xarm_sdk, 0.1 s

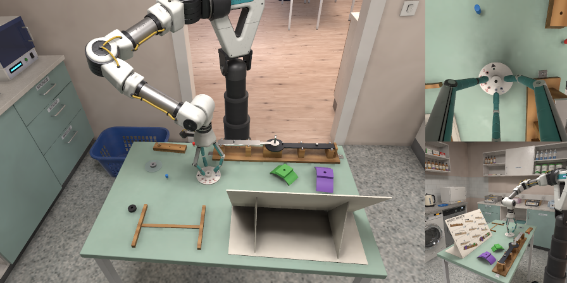R 364 -284 41, 0 0 -100, -50 87 0, 42, tips 0 -27 200, 24 14 199, -24 14 200. Base. Camera 1171 -495 877, -74 22 -64, 34 94 -7
arm.set_servo_cartesian([364.1, -283.8, 41.1, -179.9, 0.1, -150.2])
arm.set_gripper_position(206)
arm.move_thumb(0.0, -27.3, 199.8)
arm.move_index(24.3, 13.7, 199.4)
arm.move_middle(-23.8, 14.1, 199.6)
base.move(0.0, 0.0, 0.0)

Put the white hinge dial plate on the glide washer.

arm.set_servo_cartesian([363.9, -283.9, 25.8, -180.2, -0.3, -150.2])
arm.set_gripper_position(208)
arm.move_thumb(0.0, -27.6, 199.9)
arm.move_index(24.5, 14.0, 199.7)
arm.move_middle(-24.1, 14.0, 200.0)
